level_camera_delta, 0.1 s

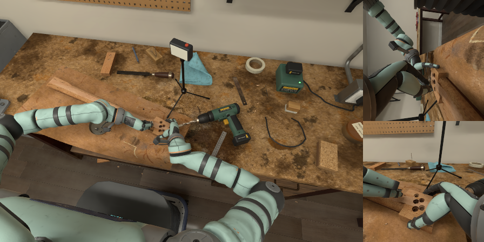R -106 724 332, -64 71 30, 42 0 91, 68, tips 12 -2 105, 17 78 106, 3 78 106. L -157 685 337, 53 74 41, -77 22 60, 0, tips 13 -29 105, 14 -46 106, 5 -36 59. Base. Camera 750, -3 89 45, 100 4 0

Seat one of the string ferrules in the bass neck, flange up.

R500500500500499500485t501525500i500481500m501490500 L509501500511511496500t500497499i500503499m500500500 B500500500
